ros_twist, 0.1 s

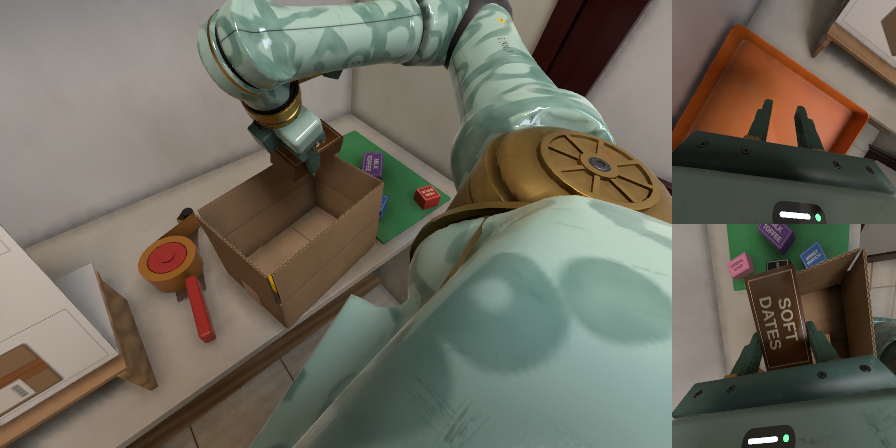R 375 -368 251, 14 -42 -90, -96 16 -23, 58. L 390 459 183, 43 -1 -90, 0 -100 1, 32. Base. Head -57 50. Camera 108 -64 549, 34 -54 -77, -84 -54 0

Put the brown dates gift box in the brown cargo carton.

right_twist: {linear: {x: 0.000, y: 0.000, z: 0.000}, angular: {x: 0.00, y: 0.00, z: 0.00}}
right_gripper: {position: 0.052}
left_twist: {linear: {x: 0.000, y: 0.000, z: 0.000}, angular: {x: 0.00, y: 0.00, z: 0.00}}
left_gripper: {position: 0.032}
cmd_vel: {linear: {x: 0.000, y: 0.000}, angular: {z: 0.00}}
head: {pan: 0.00, tilt: 0.00}
